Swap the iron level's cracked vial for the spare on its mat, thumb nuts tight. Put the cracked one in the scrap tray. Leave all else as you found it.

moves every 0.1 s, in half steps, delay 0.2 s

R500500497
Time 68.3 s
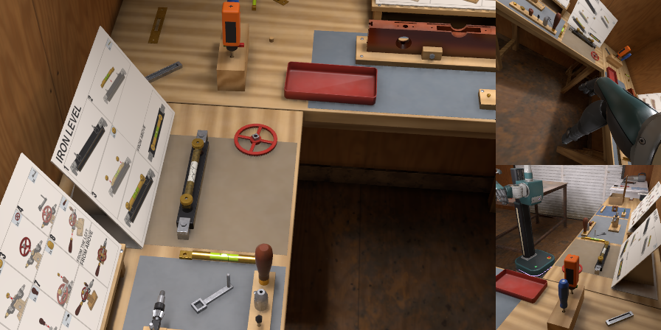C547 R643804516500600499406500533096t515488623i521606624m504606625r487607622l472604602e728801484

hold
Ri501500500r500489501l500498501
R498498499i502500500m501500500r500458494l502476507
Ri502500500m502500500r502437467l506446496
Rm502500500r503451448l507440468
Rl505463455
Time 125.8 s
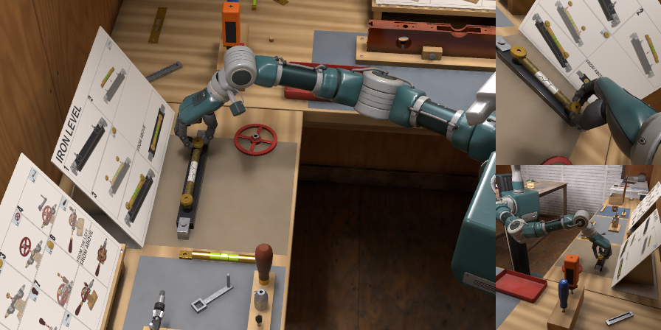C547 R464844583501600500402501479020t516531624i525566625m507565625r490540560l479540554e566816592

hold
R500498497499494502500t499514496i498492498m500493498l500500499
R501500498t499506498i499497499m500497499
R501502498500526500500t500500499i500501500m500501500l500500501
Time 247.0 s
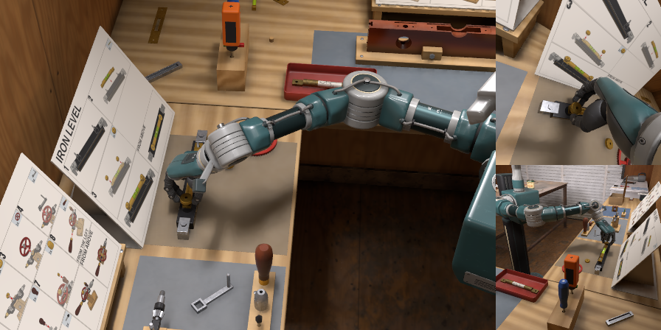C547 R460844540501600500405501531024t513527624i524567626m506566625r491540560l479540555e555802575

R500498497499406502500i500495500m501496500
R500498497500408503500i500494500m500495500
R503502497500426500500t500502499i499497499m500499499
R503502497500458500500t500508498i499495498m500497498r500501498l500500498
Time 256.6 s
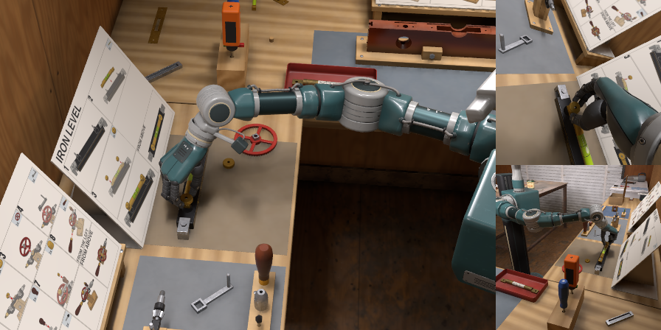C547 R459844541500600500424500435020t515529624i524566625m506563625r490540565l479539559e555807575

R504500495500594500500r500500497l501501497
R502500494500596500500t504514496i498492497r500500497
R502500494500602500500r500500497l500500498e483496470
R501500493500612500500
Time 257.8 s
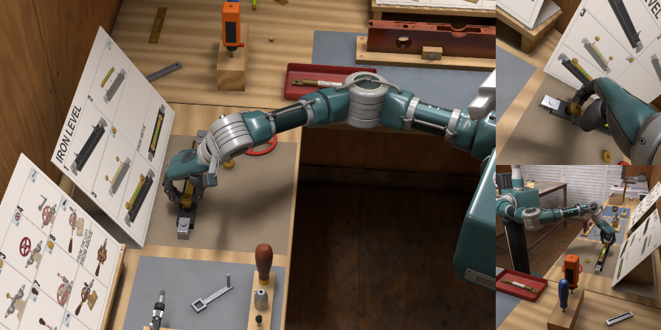C547 R459844541501600499401501512025t512527624i524568626m507566626r490540560l479540554e556805576

R501496498500408503500i500494500m500499500l500500504
R503500497500414500500t501501500i500499500
R503500497500442500500t501507499i499497499m500497499r500500499
R503500497500478500500t501513497i499494498m500494498r500500497l500500497
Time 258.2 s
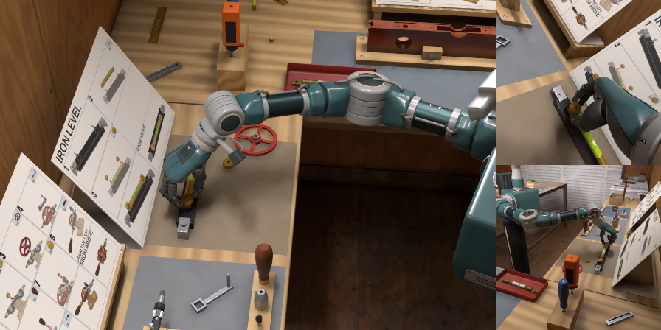C547 R459844541500600500414500449024t514527624i524565626m506566625r490540566l479539559e558807580

R503500500502530501500t501516496i499493498m499493497l501500497
R501498498502568501500i499493498r500500497e517488535
R503498500500590500500t501515496i499492498m500493497r500500497l501501497
R501498498500594500500e500492506
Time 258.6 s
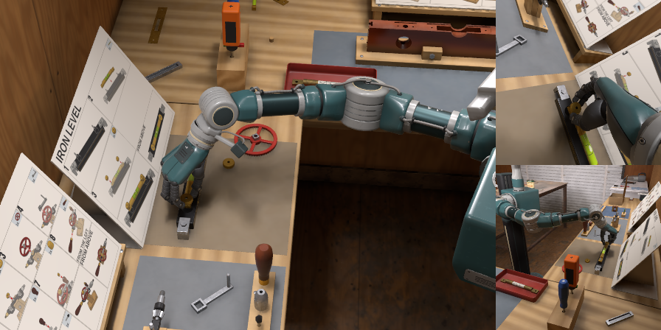C547 R459844541500600500416500446020t515529624i524564625m506564625r491540563l479539557e556808577

R501498498500598500500t502514496r500500497l500500498
R500500497500608500500r499500497l500500498
R500498497500612500500t502512497i498494498m500494498r500500498
R501498498502586501500t500505499i499498499m500498499r500500501l500501500
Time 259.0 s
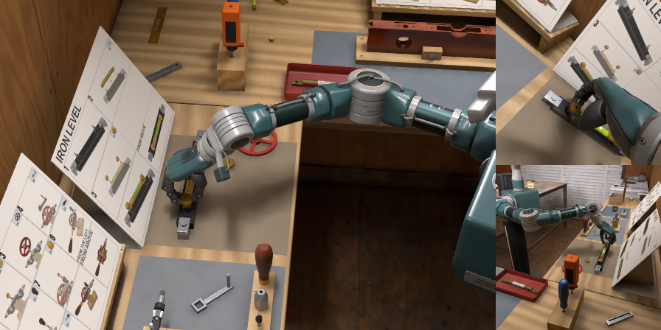C547 R460844541501600500400501509020t514530624i525564625m507564625r491540560l479540554e558805580

R501498498502544501500t499500500i500501500m500501500l500500501
R500500500500476500500t500499500i500502500m500501500
R502500501498418499500t501499500i500502500m500502500
R503500503500392500500t501499500i500503500m500502500
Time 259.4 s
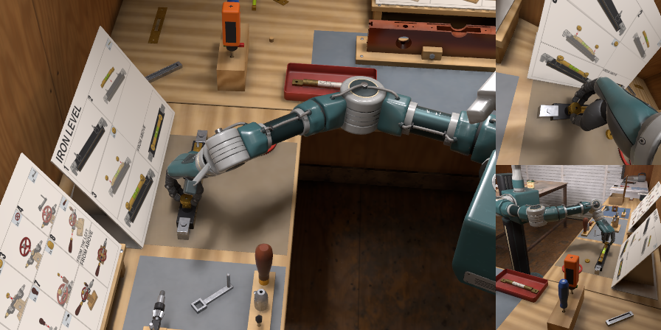C547 R459844540500600500416500554023t513528625i524565625m507565625r491540560l479540554e553802570

R503498500500392500500t500497499i500504500m500504500
R502500494500398500500t501502500i499495500m500496500r499500506l500499506e510504519
R501498496499404502500t501501500i499495500
R500496497499408502500t501500500i500498500
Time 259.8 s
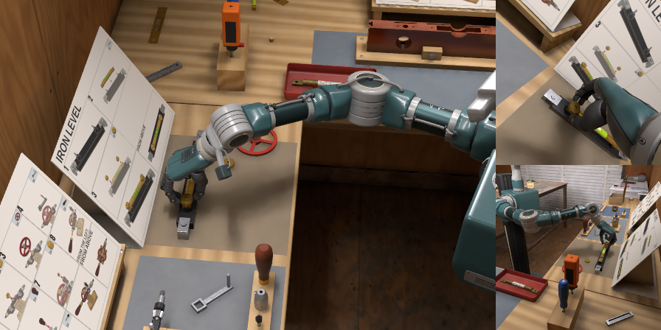C547 R460844541501600500401501487028t514525624i524569625m507568625r491540560l479540554e558807579

R502500494497424500500t501503499i499498499m500499499l500500501
R504500493499456502500t501509498i499494498m500498498r500501498l501501498
R505500497499504502500t501515497i499492498m499495498r500500497
R504498498500552500500t501514496i499492498l501500497
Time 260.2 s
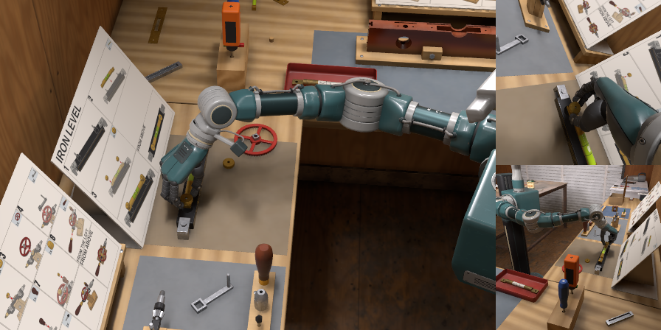C547 R459844541500600500423500436023t515528624i524566625m507564625r490540566l478539560e556808576

R503498497500582500500t501509498i499494499m500496499r500500497l501500497e516484534
R503498497500594500500m500495498r500500497e509484518
R501498498499596502500t502510498i499492498r500500497l500500498
R500498497500602500500t502512497i499491498m500494498r500501497l500500498e483498470
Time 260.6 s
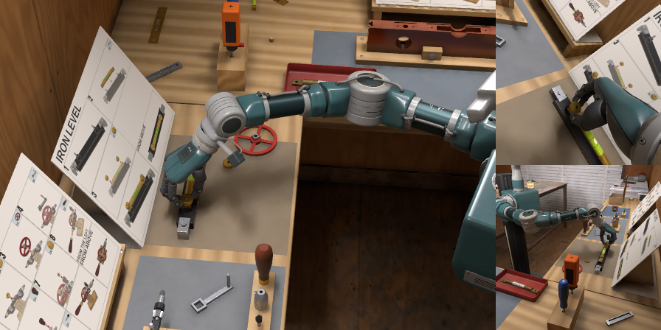C547 R460844541500600500406500467021t514530624i524566626m506564625r490540562l479540556e558807580

R500498497500612500500t503513496l500500498
R501498496500598500500t502515496i498490497m500493498r500501497l500501498
R500498497502558501500l500501498
hold
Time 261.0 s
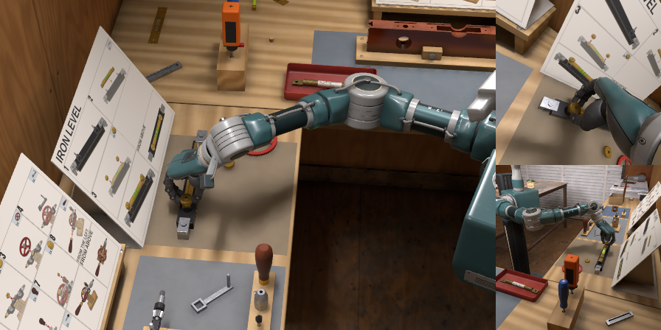C547 R460844541500600500407500538020t514529624i524565626m506563624r490541559l479540553e556805576

R503498500t505516496i499492498r500501499l500501499
hold
Rt506516495r500501499l500501499
Rt505513496i499494498m499495498
R503498500500508500500t502505499i499498499m500498499
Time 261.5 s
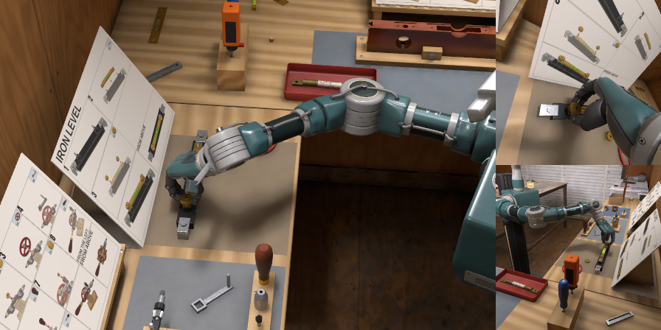C547 R459844541500600500414500551020t512529624i524564625m507563625r490542557l478541551e553804571

Rt500499500i500501500m500501500r500500501l500499501
R502498501500468500500t500499500i500501500m500501500e507500522
R503498500501418498500t500498500i500502500m500502500
R503498500500392500500t500498500i500502500m500502500
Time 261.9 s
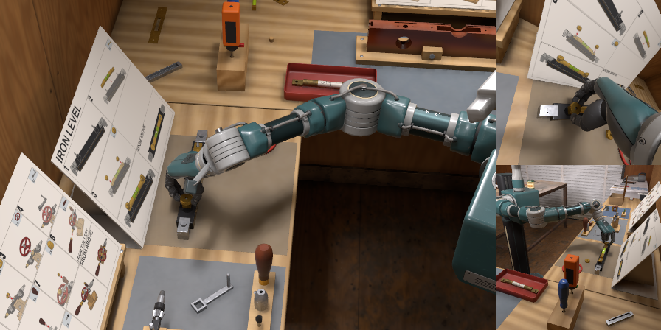C547 R459844540500600500416500554022t512528624i524565625m507564625r490542556l478542551e553804570

R501500498500394500500t500496500i500504500m500505500r500499501
R501500496499400502500t503506500i499494500m499496500r500498509l501498508
R501500496500404500500t503506500i499494500m499495500e498492499
R501498496500408500500i500499500
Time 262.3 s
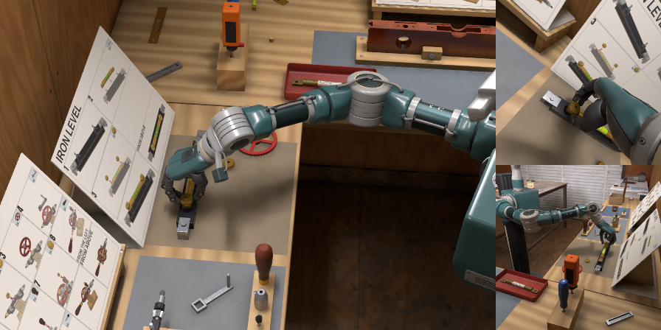C547 R460844541501600501400501495028t512525624i524568626m507567625r490542557l478541552e558807579

R503496497499428502500i500496499m500499500
R504500495497458500500t500508498i499492498m500497499r500500499l501500499
R504500495500504500500t500514496i499490497m500495497r500500497l501500497
R503498497500550500500t500512497i499492498m500495498
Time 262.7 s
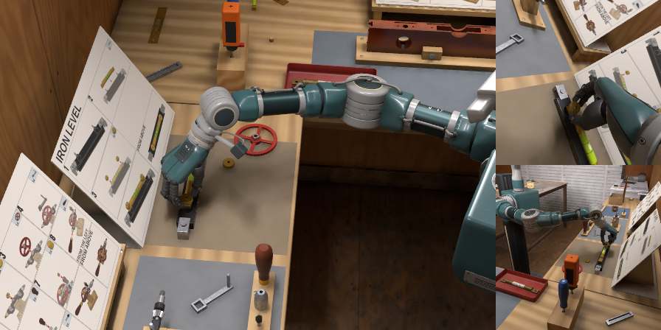C547 R459844541500600500421500439022t515528625i524567626m506564626r490540566l478539560e556807577

R503498497500578500500t501513496i499492498m500495498r500500497l501500497
R503498497500590500500t503514496i498491498m500494498r500500497
R503498497502592501500t504515495i498491497m500493497r500500497l501500498e497494497
R501498498502596501500r500500497l500500498e487510476
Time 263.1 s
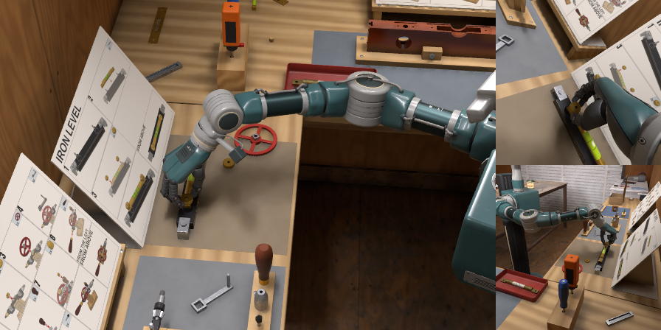C547 R459844541501600500409500459020t513530624i525565626m506564625r490540563l479539557e558806580

R500498497499608502500t503514496r500500497l500500498
R500498497499606502500t502510498i499494499m500496499r500500499
R500496497502576501500t500503500i500499500m500499500r500500501l500500501e474478441
R500498497503526500500t500501500i500501500m500501500
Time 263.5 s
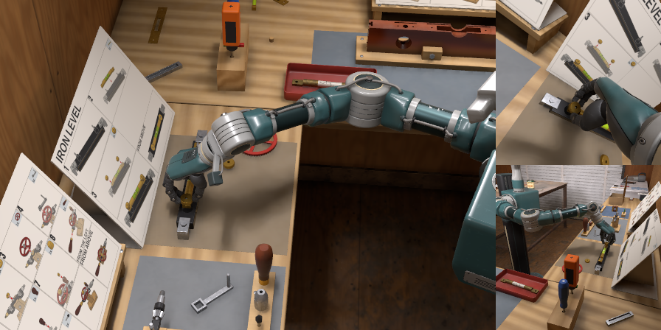C547 R460844541500600500403501524020t513529624i525565625m506563625r490540559l479539554e556806577

R501500498501456498500t501500500i500503500m500501500
R503502500500406497500t501500499i500503500m500503500e525518560
R503500503500390500500t501498499i500504500m500503500
R501498498499394502500t501499500i500501500m500501500r500500503l500500502
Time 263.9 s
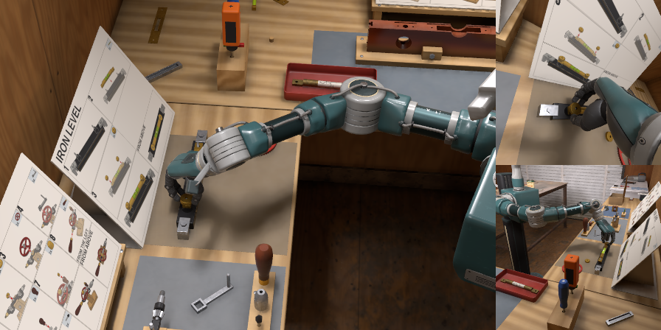C547 R459844540500600501410500544023t512527625i525566626m506565625r491540560l479539555e554804572

R501496496499402502500t502504501i499494500m500495500r499501506l500500505
R501498496500406500500t502504501i499494500m500495500e495496490
R501498496500410500500t501505500i499498500m500495500
R503498497499436502500t501505499i499496499m500498499
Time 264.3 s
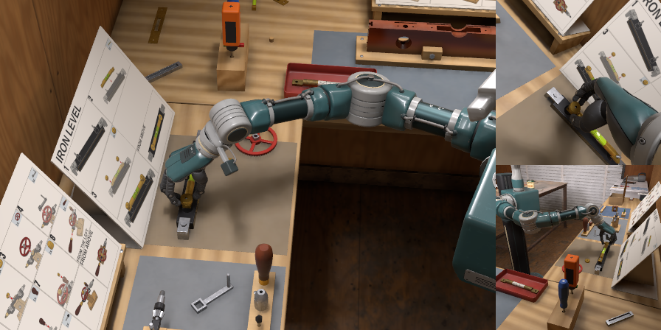C547 R460844541500600500404500474025t514527624i524567626m506566625r490540563l479539557e558808580

R504500495497470500500t500510497i499492498m500496498r500500498l500500498
R504498498500520500500t501516495i499490497m500494497r500500497l501500497
R503498497501562498500t501516495m500493497
R504498498500588500500t502517495i499489497m500492497r500500497l501501497
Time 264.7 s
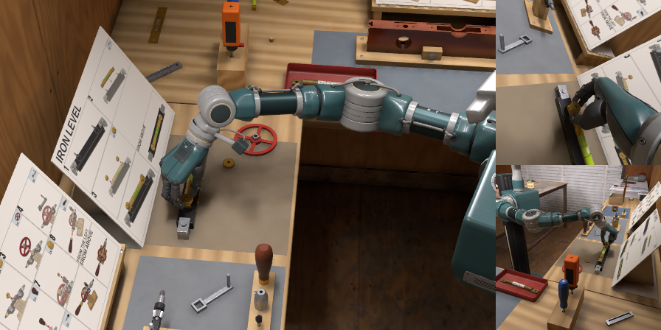C547 R459844541500600500424500435021t515529625i524566626m506564625r490541566l478539559e556807576

R503498497500596500500t503516495r500500497e507486511
R503498497502598501500l500500498
R501498496502606501500r500501497l500500498e480488462
R501498496502614501500
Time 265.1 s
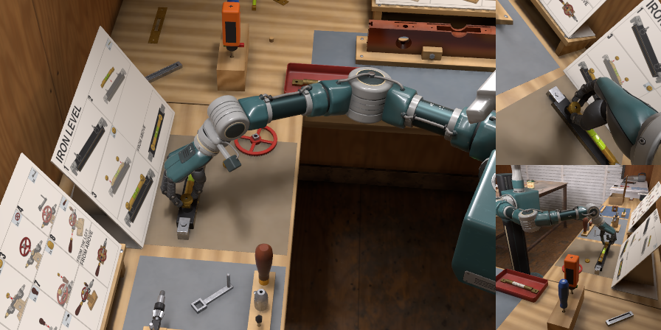C547 R459844541501600500402501480019t513530624i525565626m506564625r490540561l479540555e558805581

R500496497500588503500t504516495r500501497l500501498
R500496497502544501500
R501496498
Rt507517495i498492497r500501498l500501499
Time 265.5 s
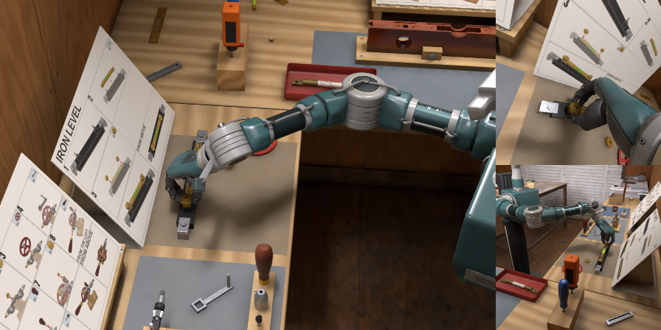C547 R460844541500600500412500547019t512530624i525564626m506563625r490541558l478540553e554803572

hold
R501498498500504500500t505511498i498495499m499494498r500501499
R501498498500510500500t500503500i500499500m500499500r500499501l500499501
R501500498500502500500t499500500i501500500m500501500r500499501
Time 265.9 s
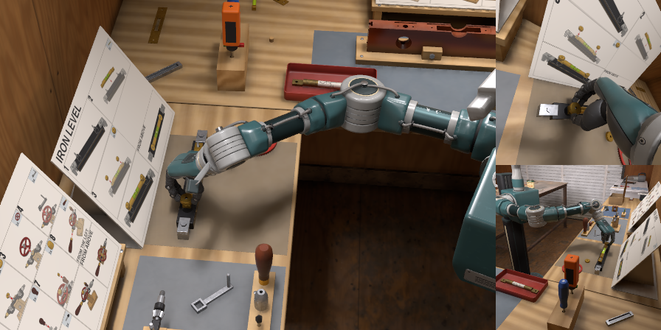C547 R459844541500600500414500551020t512529624i525563625m507564626r490542556l478541552e554802571

R501500498500458500500t500499500i501501500m500502500
R501500498500414500500t500498500i500502500m500502500
R503500503500392500500i500503500m500502500
R503502500500390500500t504503500i498494500m500495500r500499509l501499507e520506541
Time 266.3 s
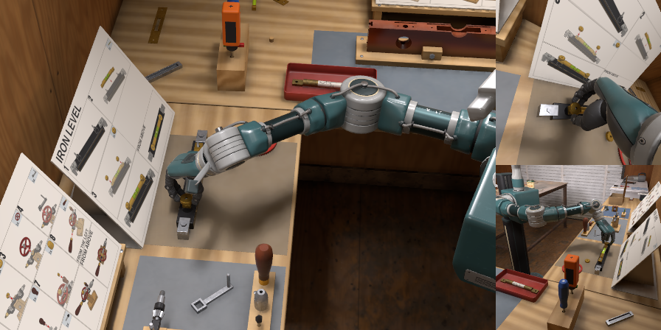C547 R459844540500600500411500545023t511527625i525565626m507565626r490541557l478540552e554803572

R501500498500396500500
R501498498499402502500i499497499m500498499
R504500495499426502500t501513497i499492497m499496497r500500501l501500500
R504500495499462502500t502524492i498487495m499491495r500500497l501500497
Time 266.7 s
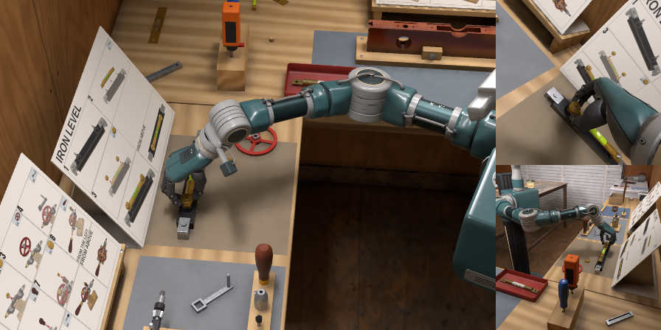C547 R459845541501600501403501474022t514528625i524566627m507563626r490540564l478539558e558805580

R504498495500506500500t503529488i497483494m499488494
R504498495500546500500t503528489r500500497l500500497
R504496495500574500500i497483494m500487495r500500497l500500498e509476518
R503496497499586502500t506527490l500501498
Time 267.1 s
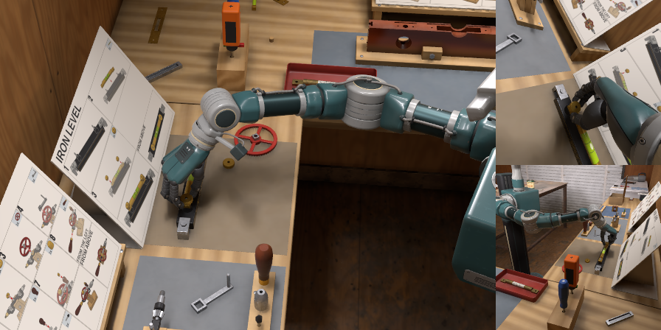C547 R459845541500600500415500447018t513531624i524565626m506563625r490540563l479539557e557808578

R501496496500588500500i498483494r500500497l501501498
R501496496500588500500
R501496496502568501500t507527489r500501497l500501498
R501496496500536503500
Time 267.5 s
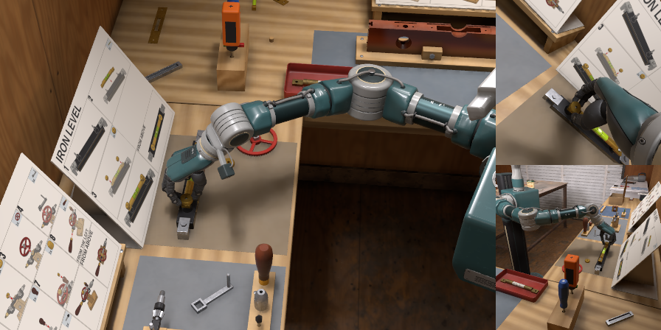C547 R460845541500600500400500498018t512531624i524565626m506563625r490540560l479540554e558803580

hold
R500496497500502500500r499501499l500501499
hold
Rt508525491i496485495m500490495r500501499
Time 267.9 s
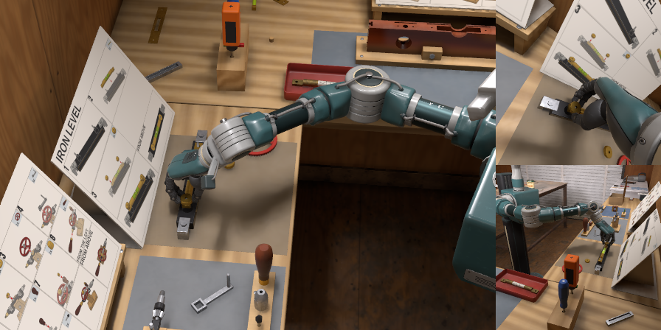C547 R460845541500600500404500529017t511531624i525564626m506562625r490541557l479541552e556801577

Rt506519494i497489497m500492497
R500496497500506500500t502506499i499497499m500498499
R501496496500510500500t499500500i501500500m500501500r500499500
R501498496500510500500t500499500i501501500m500501500
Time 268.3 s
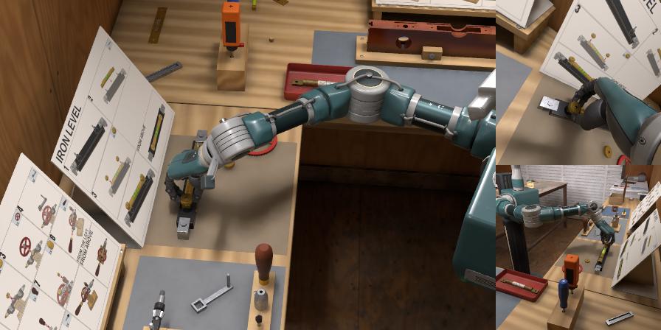C547 R460845541500600500404500529018t512531624i525564626m506562625r490542557l478542551e556801577

R501498496500500500500t500499500i500502500m500501500
R500498497500466500500t501499500i500503500m500502500e510500516
R501500498500432500500t502495499i500506499m500506499r500500502l500499501
R502500501500412500500t504494499i499504499m500506499r500498503l501498505
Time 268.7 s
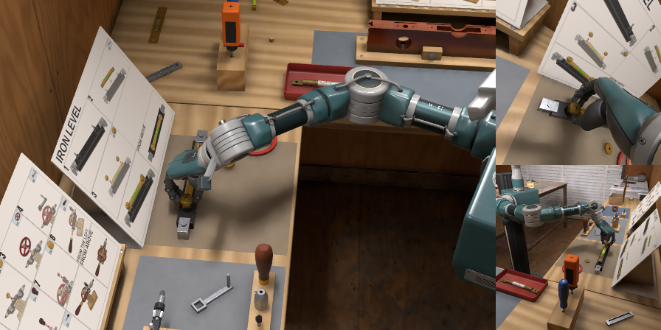C547 R459845541500600500406500533022t510528624i526566626m506564626r490541557l478542551e556801576

R502498501500408500500t504505500i498494500m500496500r500499509l501497508
R501500498502408501500t503504501i498496501m500496501
R501500498502416501500t501504500i499495500m500496500
R503502497500446500500t500499500i500499500m500495500
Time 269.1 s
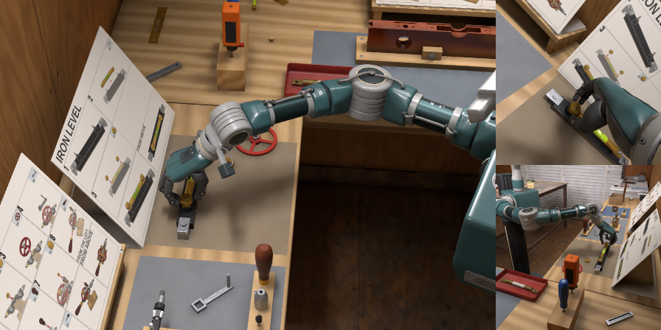C547 R459844541501600500402501480030t514524624i525569625m506569625r490539561l479540556e558804581

R503500497500484500500m500495500
R504500498500528500500t500501500i500498500m500500499e505488512
R504500498500562500500t501512497i499493498m500496497r500501499l500500499
R503498500500582500500t502522493i498488496m499490495r500500497l500500498
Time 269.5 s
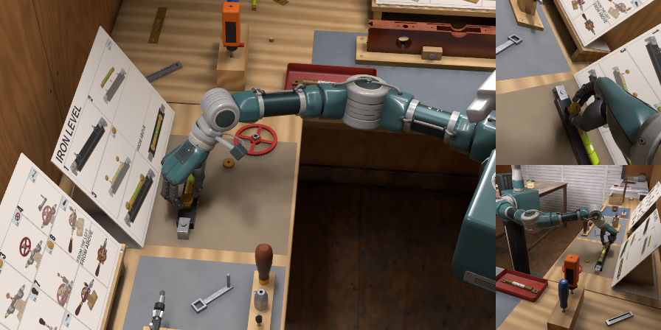C547 R459844541500600500416500445023t515526624i524566626m506563626r490540566l479539559e557807578

R501498498502588501500t503527490i498485495m499486494l501500497
R501498498502588501500i498485495r500500497
R501498498500580503500m500487495r500500497l501501497
R501498498499552502500i497485495r500500497
